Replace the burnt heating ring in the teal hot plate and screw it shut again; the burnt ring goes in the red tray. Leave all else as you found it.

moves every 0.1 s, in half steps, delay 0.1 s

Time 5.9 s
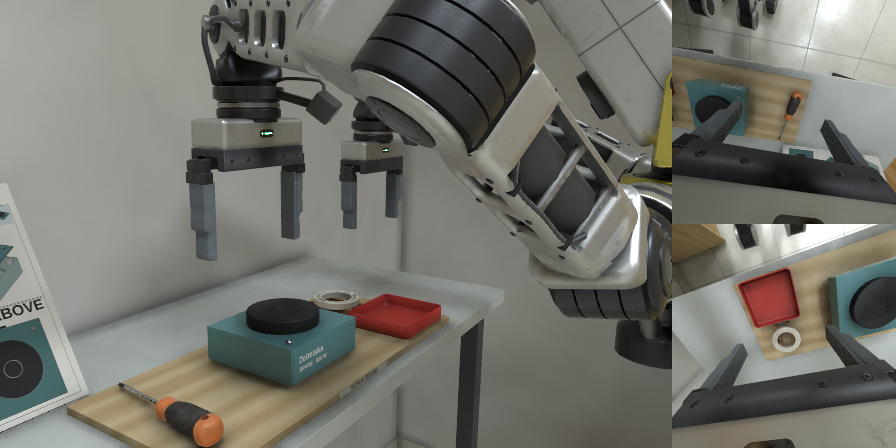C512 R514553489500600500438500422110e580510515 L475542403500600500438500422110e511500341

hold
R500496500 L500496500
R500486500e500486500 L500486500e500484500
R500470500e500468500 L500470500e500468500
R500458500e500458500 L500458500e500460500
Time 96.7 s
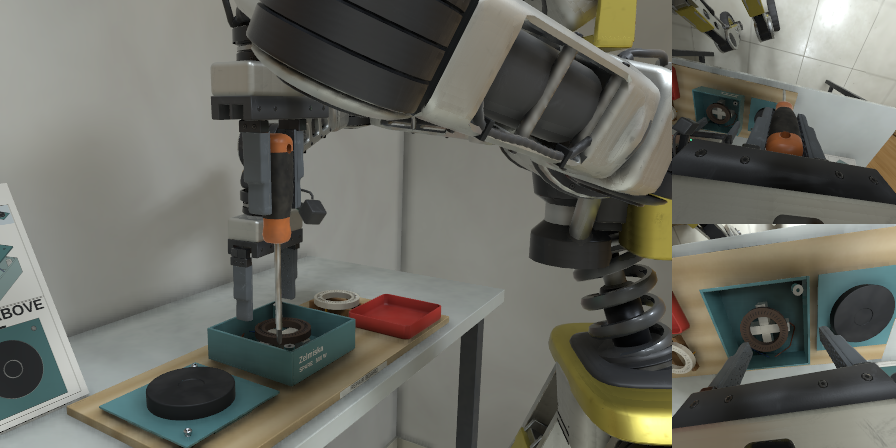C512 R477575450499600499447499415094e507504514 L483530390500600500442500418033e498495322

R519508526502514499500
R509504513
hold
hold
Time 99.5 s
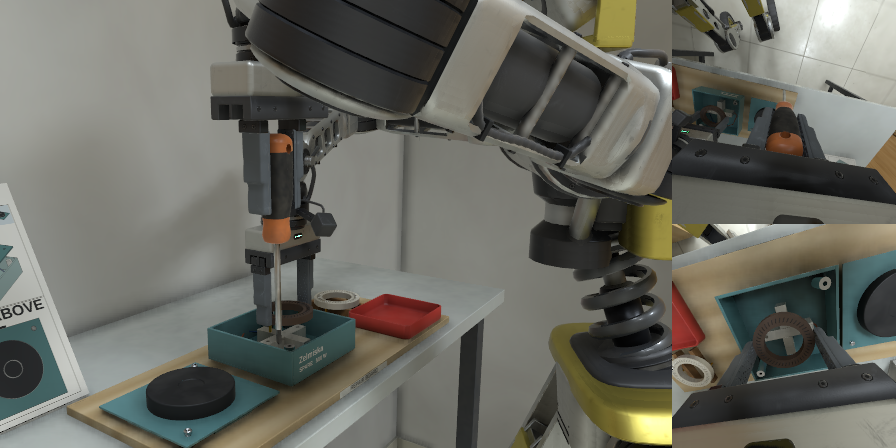C512 R482577456501600499442500419079e511505520 L482530390500600500442500418033e498495322

R562482548494502490500e549492561
R574492557492502488500e563494572
R580498562491500487500e573500570
R582500564491500487500
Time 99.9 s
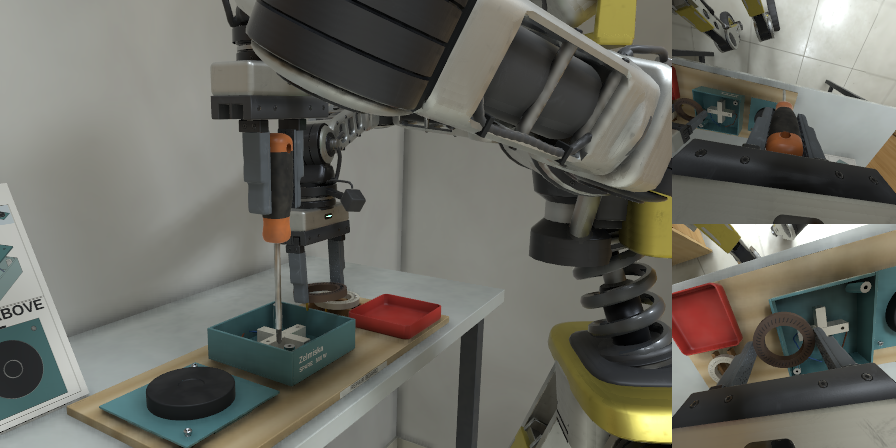C512 R498575468509599493441500419079e524504535 L483530390500600500442500418033e498495322

R582500564491500487500
R579506561490500485500
R576514558490500485500
R567522552494500487500
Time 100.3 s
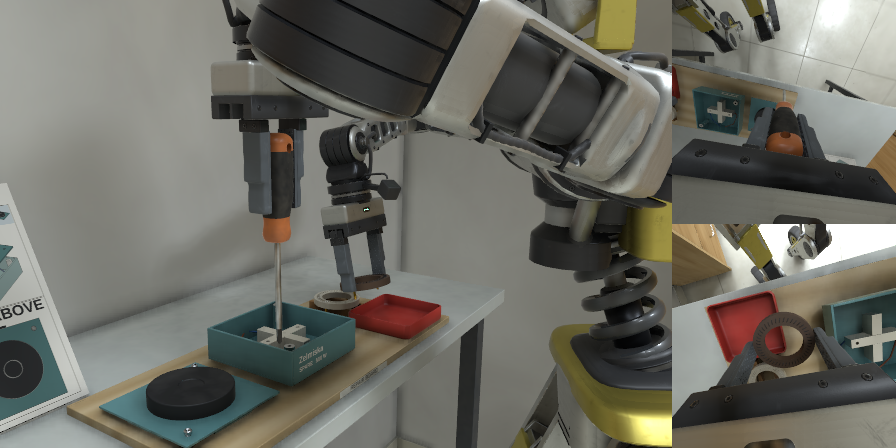C512 R515576481519597485441499419079e545508547 L483530390500600500442500418033e498495322

R556526543495502489500
R540524529496500493500
R525516520497500495500
R511508510
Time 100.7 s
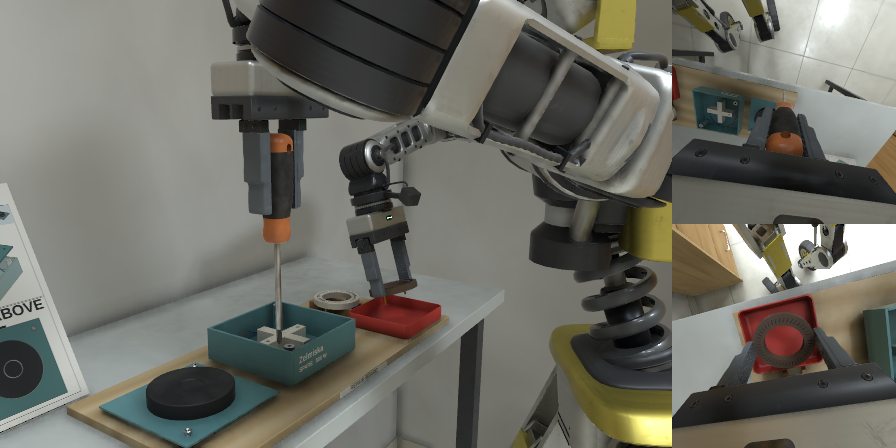C512 R524581488525595482441500419079e557512551 L483530390500600500442500418033e498495322

hold
R500500500
hold
R500500500
R500506500
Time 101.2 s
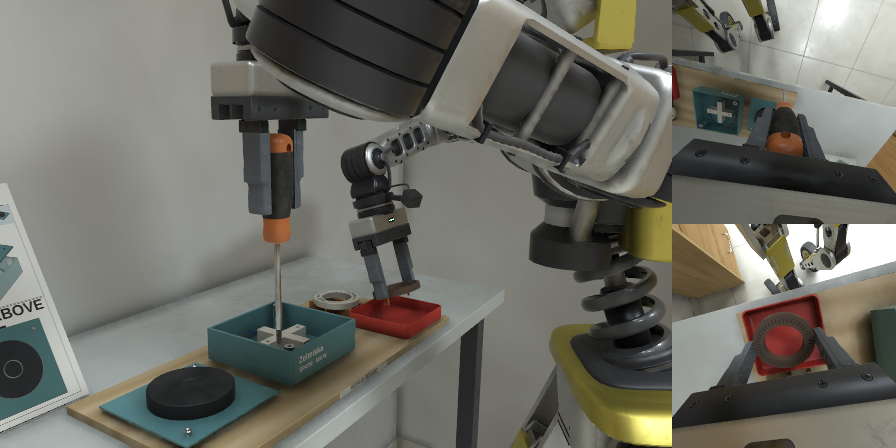C512 R525582489525595482441500420079e557512551 L483530390500600500442500418033e498495322

R500514500
R499522498
R500528500
R500528500e489500498
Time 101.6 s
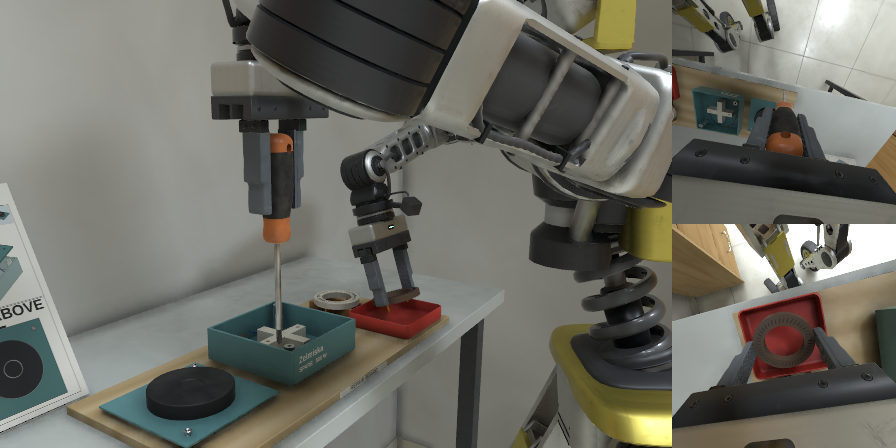C512 R525586489525595482441500419079e556513551 L482530390500600500442500418033e498495323

R498524501
R498516501
R500508500
R500502500
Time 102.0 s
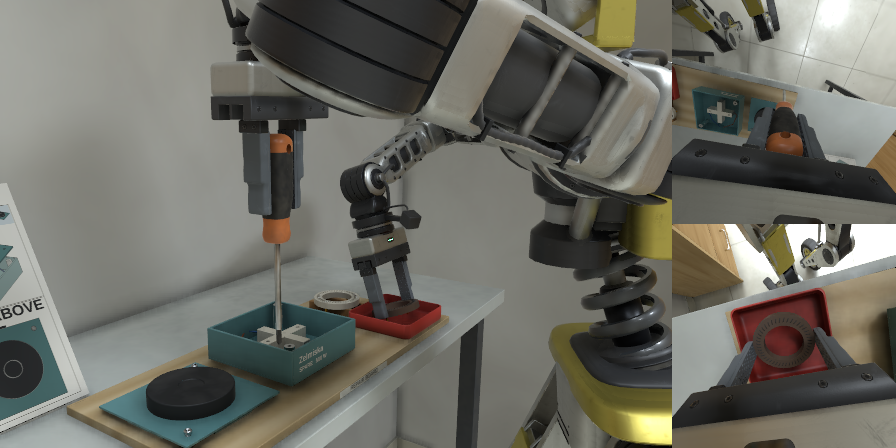C512 R525590489525595482441500420079e555513550 L483530390500600500442500418033e498495322

R500502500500500500510
R500500500500500500507
hold
hold
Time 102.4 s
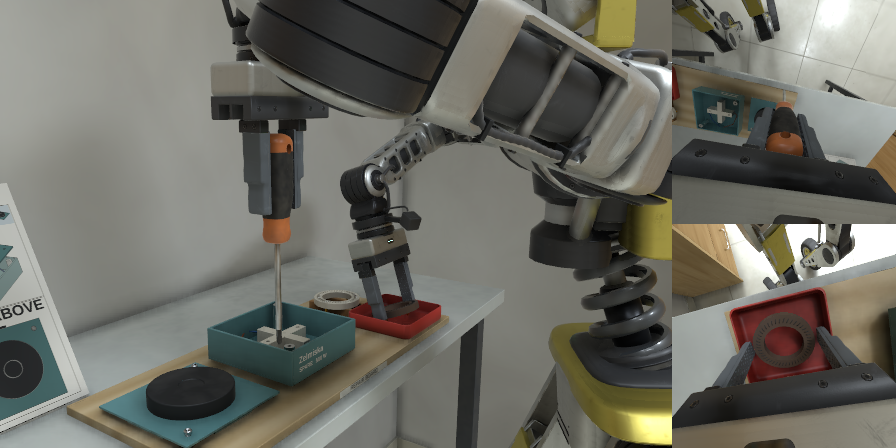C512 R525590489525595482441500419086e555513550 L483530390500600500442500418033e498495322

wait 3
R498494501
R497484502
R495470503501498502500
R493458504503498505504
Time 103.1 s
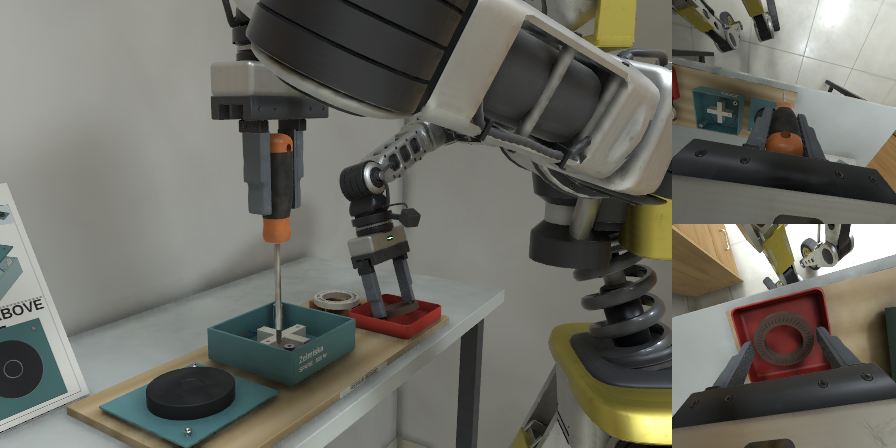C512 R524588489525595482441500419086e556512551 L482530390500600500442500418033e498495322

R483454511506500510500
R468458521511500514504
R446470535514500517500
R428484544515500519500
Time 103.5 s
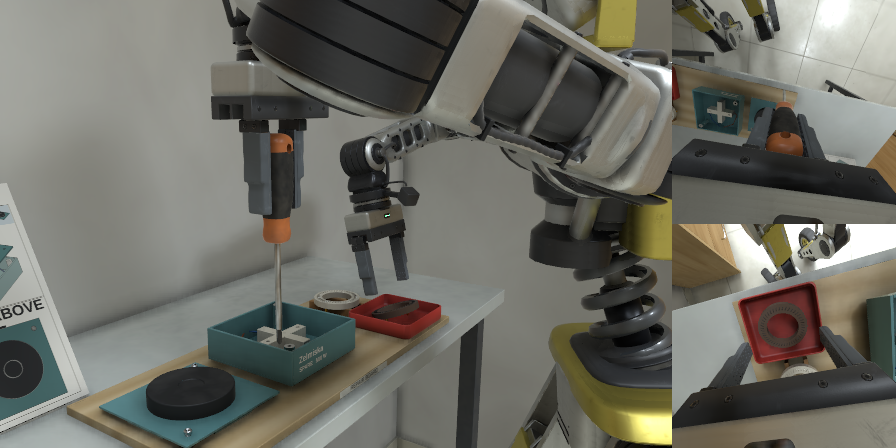C512 R519578492517598488441500419094e557510551 L483530390500600500442500418033e498495322

R423498547515498519500
R429508545514498517500
R450512532509500513500
R471512518506500510500e494496499
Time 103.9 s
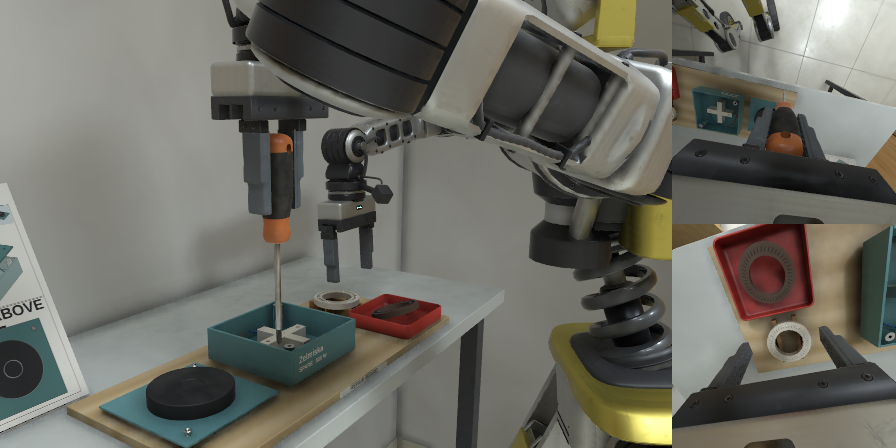C512 R503578502503600498442500419094e554510550 L482530390500600500442500418033e498495322

R487508509
hold
hold
hold
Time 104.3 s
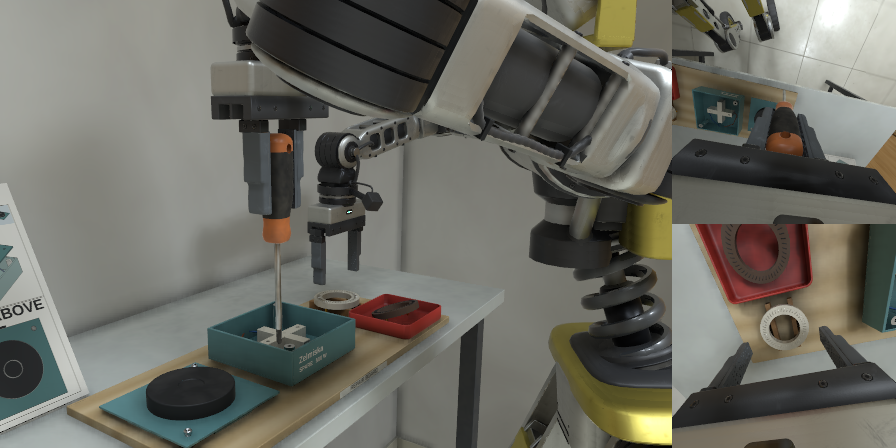C512 R500580504500600500442500419094e553509550 L483530390500600500442500418033e498495322

hold
R500508500
R500518500
R500528500
R500536500
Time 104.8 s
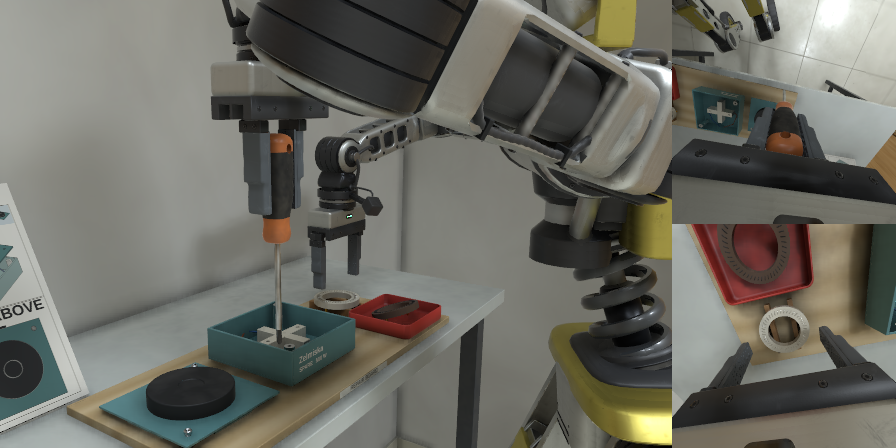C512 R500583504500600500442500419094e553510550 L483530390500600500442500418033e498495322

R499538498
R500532500
R500522500
R500512500
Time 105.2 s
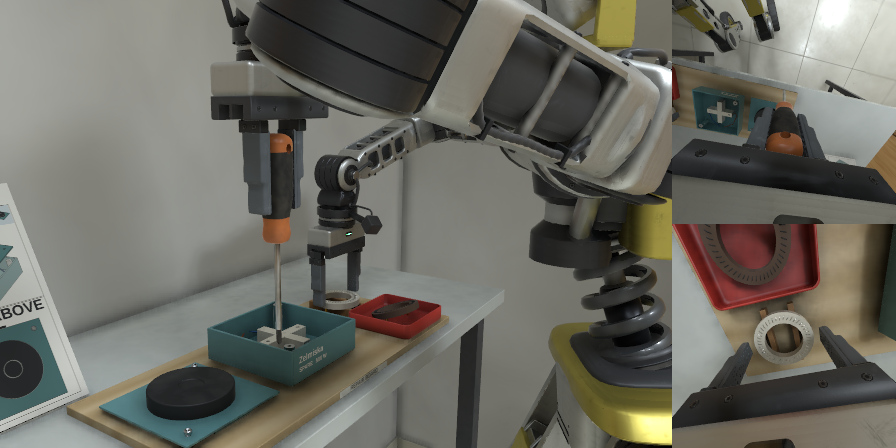C512 R500590504500600500442500419094e551512549 L483530390500600500442500418033e498495322

R500504500
hold
R500500500500500500470
hold
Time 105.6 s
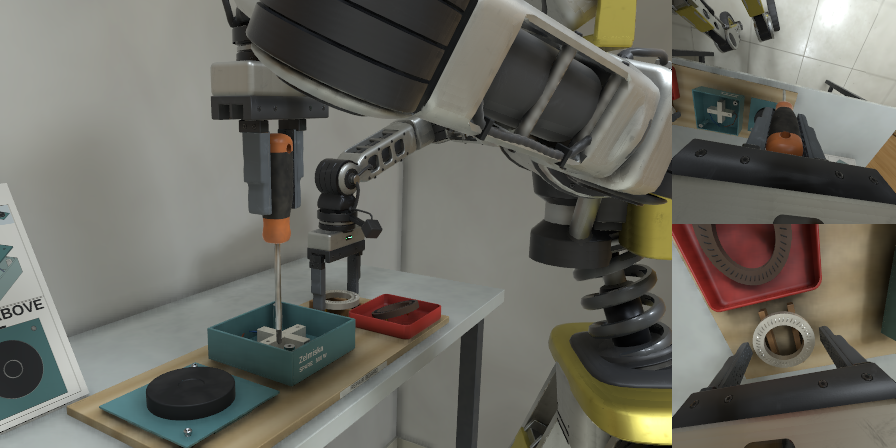C512 R500591504500600500442500419087e551512549 L483530390500600500442500418033e498495322

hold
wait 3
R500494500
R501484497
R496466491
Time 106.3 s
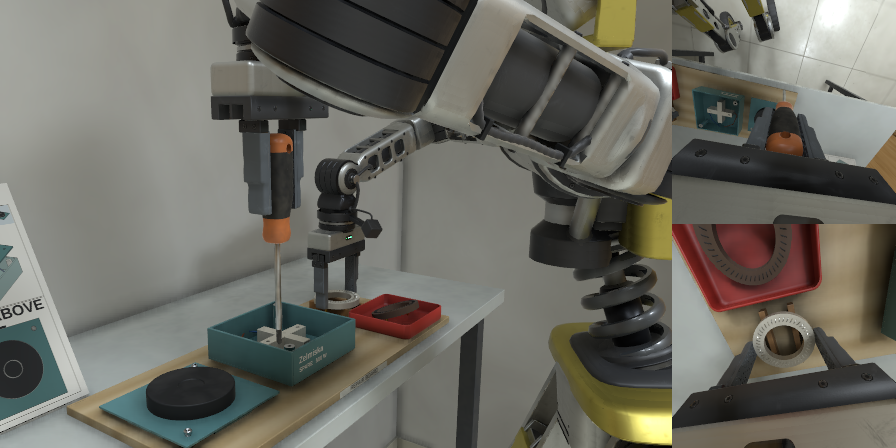C512 R500590504500600500442500419079e551512549 L482530390500600500442500418033e498495322

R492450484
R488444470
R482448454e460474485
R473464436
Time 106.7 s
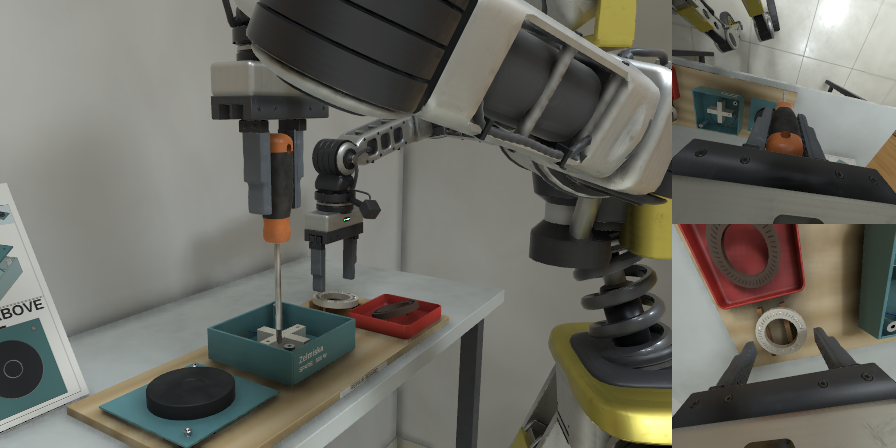C512 R498579499500600500442500419080e546508548 L483530390500600500442500418033e498495322

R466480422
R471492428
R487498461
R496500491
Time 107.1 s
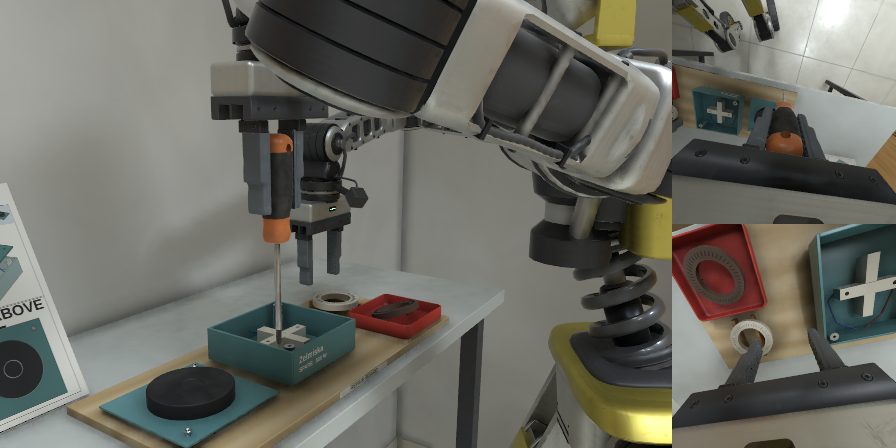C512 R492575484501600501442501419064e533506541 L482530390500600500442500418033e498495322

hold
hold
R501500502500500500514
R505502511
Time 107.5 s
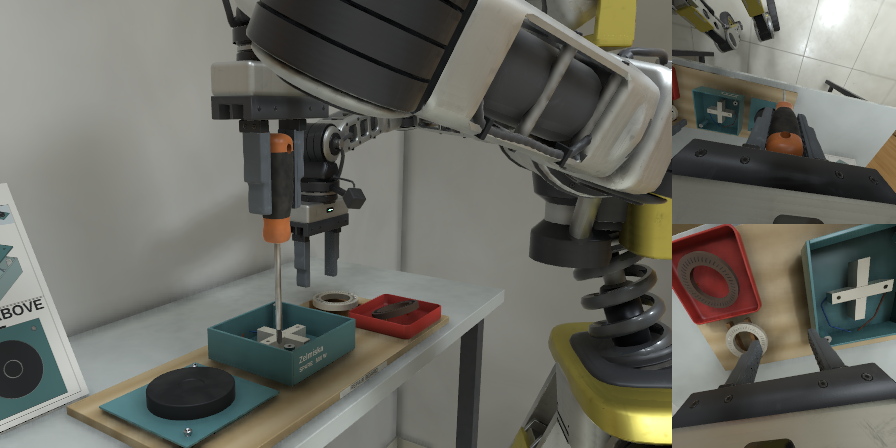C512 R492575484500600500442500419064e533506541 L482530390500600500442500418033e498495322

R512504526500500500528
R520506546
R527508561
R528512563
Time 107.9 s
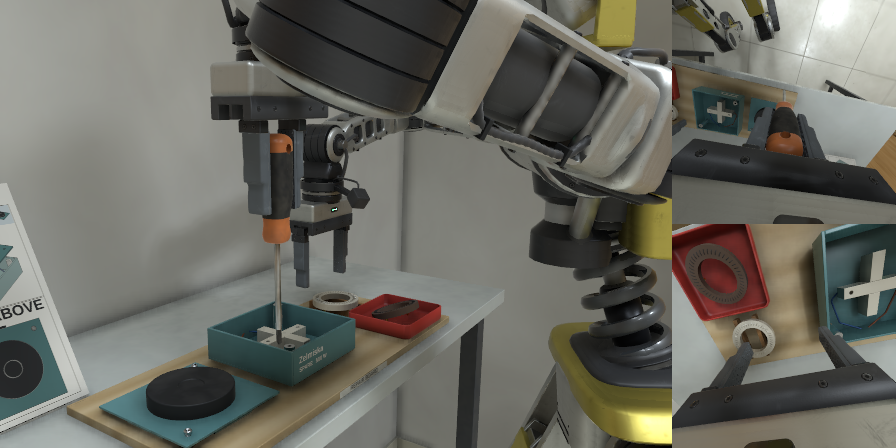C512 R495576491500600500442500419092e542507546 L482530390500600500442500418033e498495322

R524514556
R517514537
R509512521
hold
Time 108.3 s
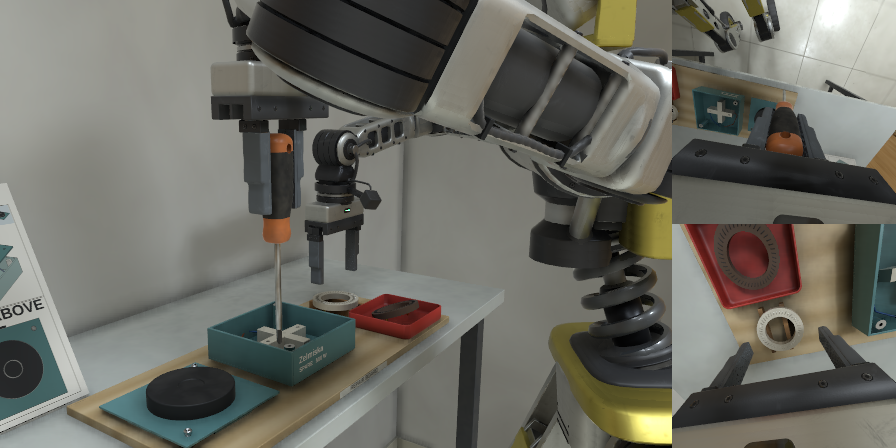C512 R500579501500600500442500419092e551509549 L483530390500600500442500418033e498495322

R501502502
hold
hold
R498508501
R498516501
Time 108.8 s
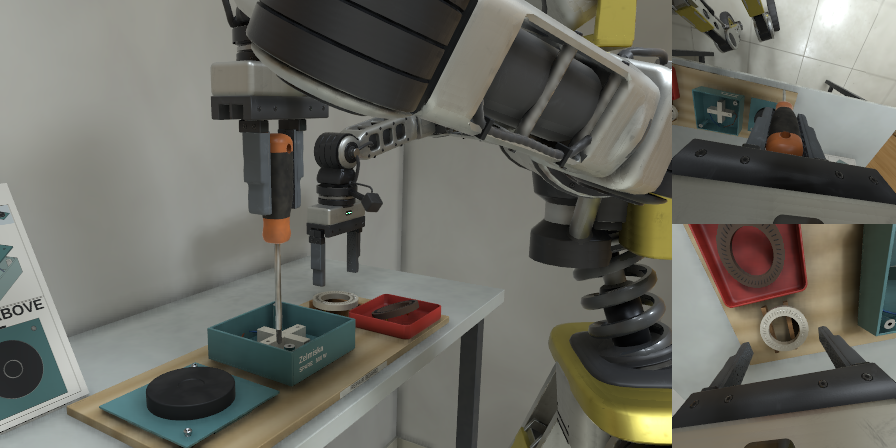C512 R500580502500600500442500419092e551510550 L483530390500600500442500418033e498495322

R498528501
R498538501
R500538500
R500532500
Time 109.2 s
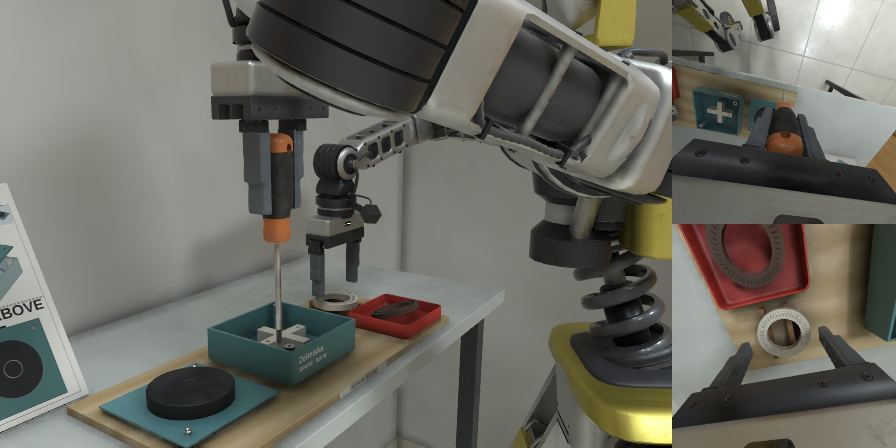C512 R500587502500600500442500419092e550512549 L483530390500600500442500418033e498495322

R500520500
R500512500
hold
hold
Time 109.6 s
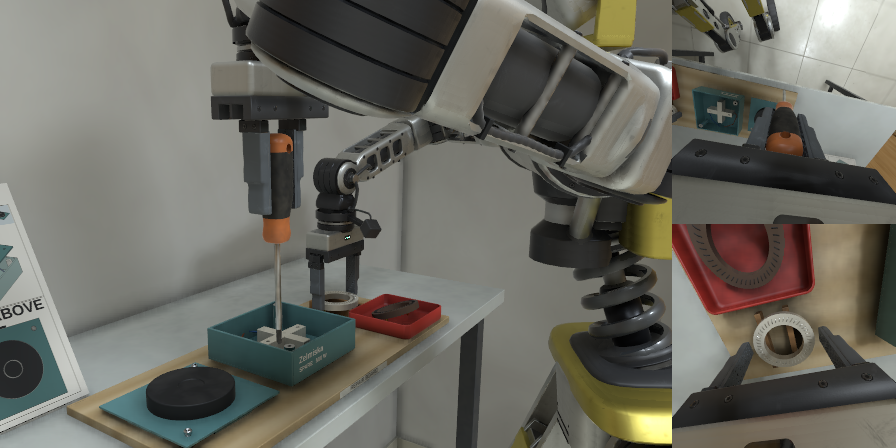C512 R500591502500600500442500419092e549513549 L483530390500600500442500418033e498495322

R500500500498500501472
hold
R500500500500500500500
hold
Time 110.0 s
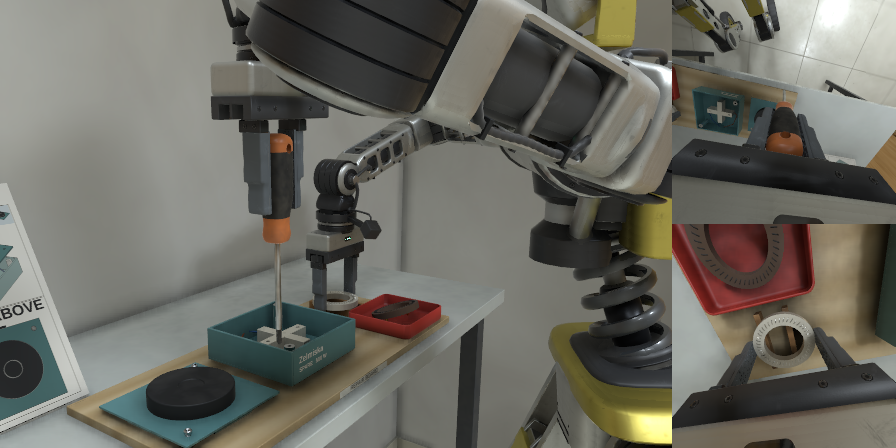C512 R500591502500600499442499419079e549513549 L483530390500600500442500418033e498495322

hold
hold
R500494500
R499484498
R497466492e497482499 Le500500500
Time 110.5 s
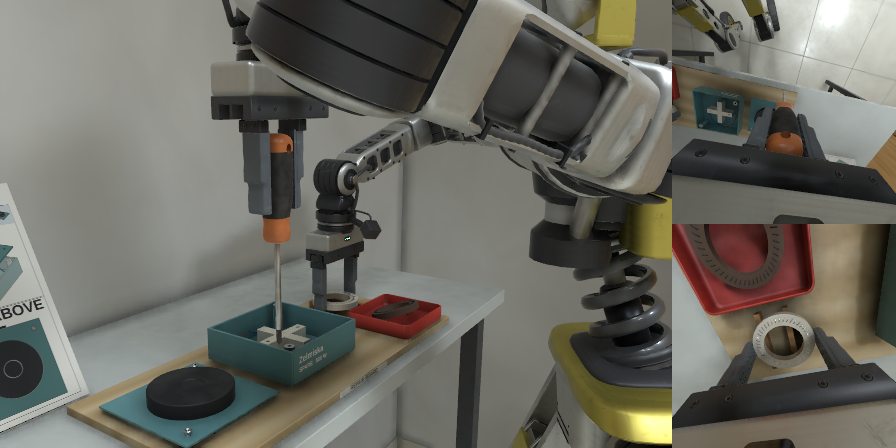C512 R500590502500600500442500419079e550512549 L482530390500600500442500418033e498495322

R493452485
R488446470
R484448456
R474460438
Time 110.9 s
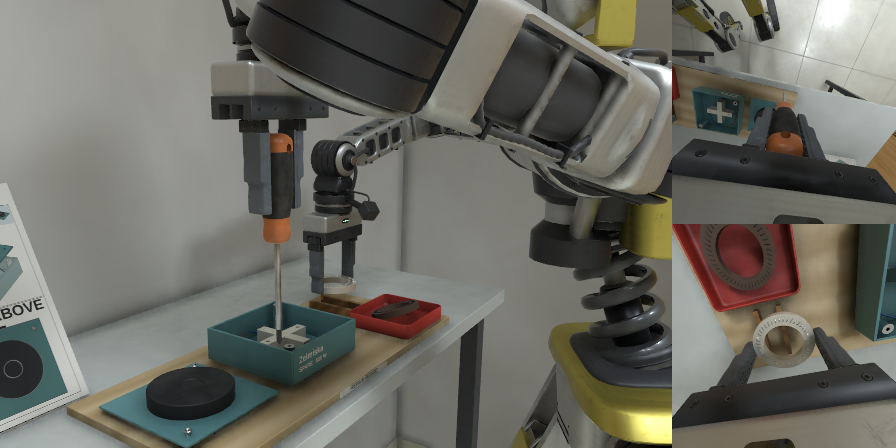C512 R498580497500600500442500419079e545508547 L483530390500600500442500418033e498495322

R469478425
R465490416
R463494409e413492442
R462498408e418490436
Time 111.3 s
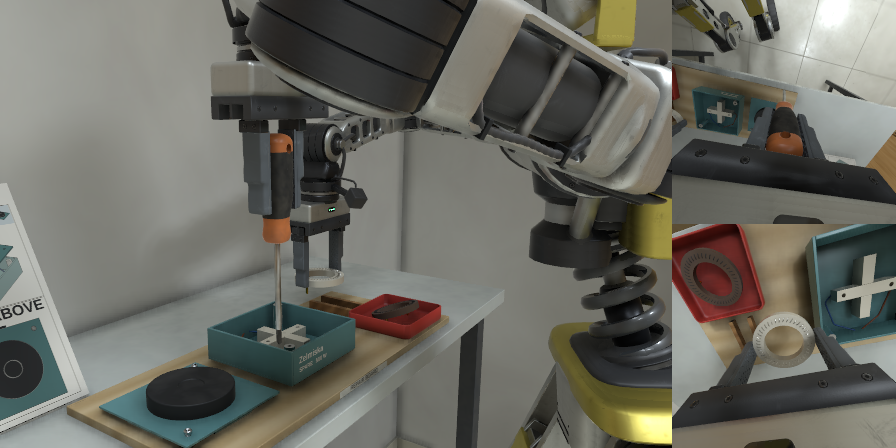C512 R491575480500600500442500419079e527506537 L482530390500600500442500418033e498495322

R463498409
R467500415
R469504425
R478514443
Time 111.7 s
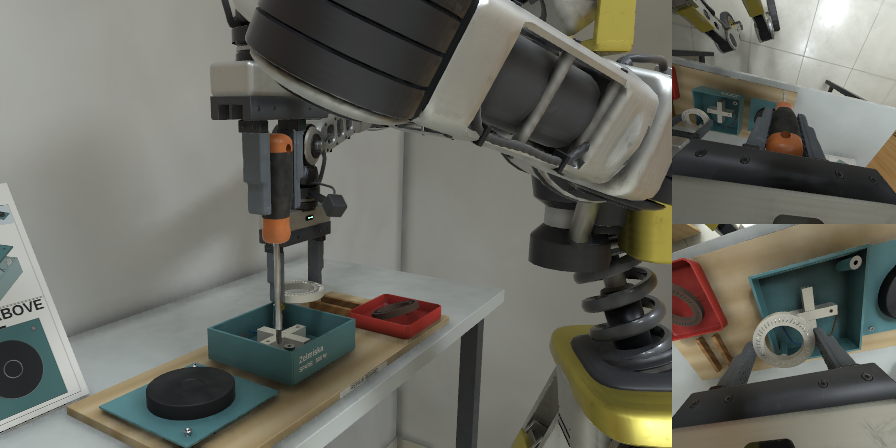C512 R483575461500600500442500419079e512506522 L482530390500600500442500418033e498495323

R485520462
R491518482
R497514495
hold
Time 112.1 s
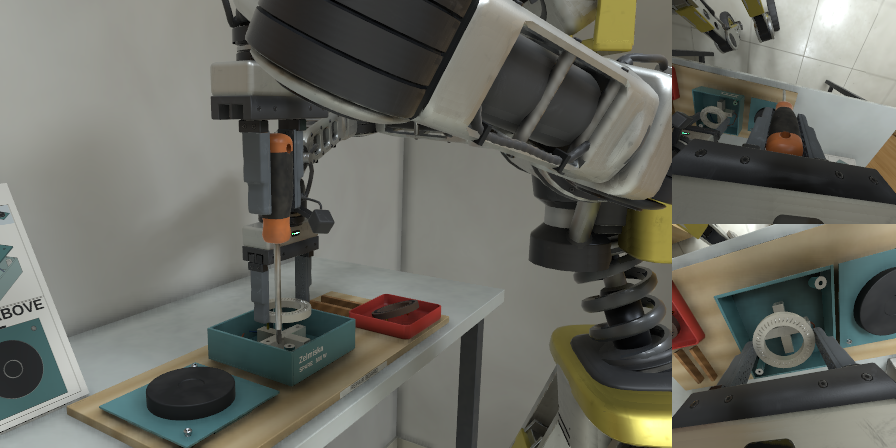C512 R480579454500600500442500419079e509508518 L482530390500600500442500418033e498496323

hold
hold
R500502500
R500508500500502500500
R501512502
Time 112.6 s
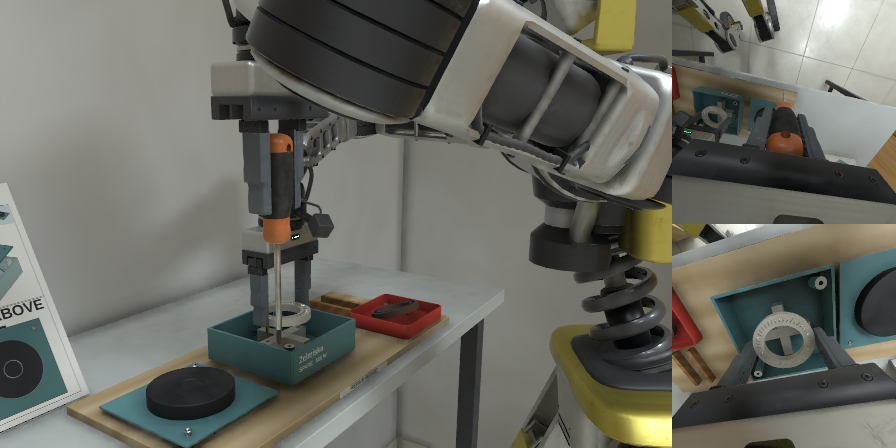C512 R480580454500600500442500419079e509509518 L483530390500600500442500418033e498496323

R501512502500502500500
R502510499
R500510500
R500510500
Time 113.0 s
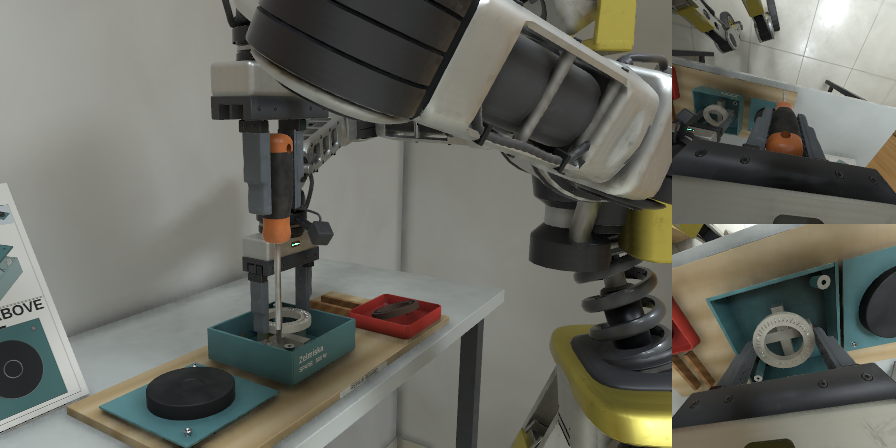C512 R480583454500600500440500420079e509510518 L483530390500600500442500418033e498496323

R500510500
R500510500
R500510500
R500510500
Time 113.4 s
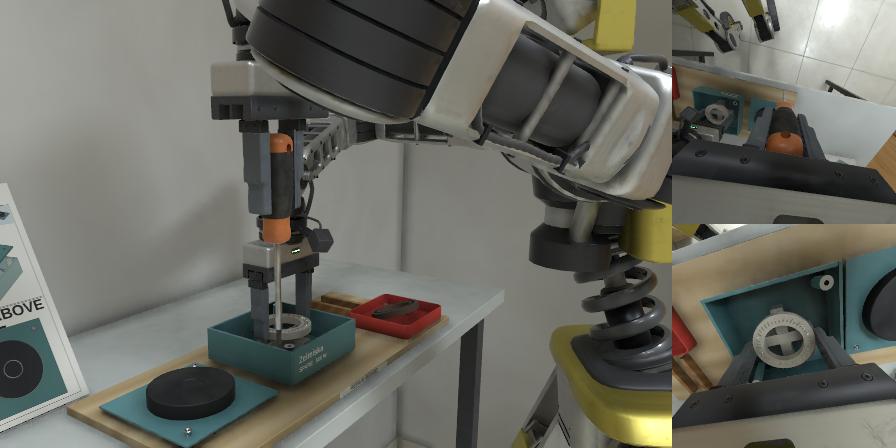C512 R480585454500600500440500420079e509511517 L483530390500600500442500418033e498496323

R500508500
R500506500
hold
hold
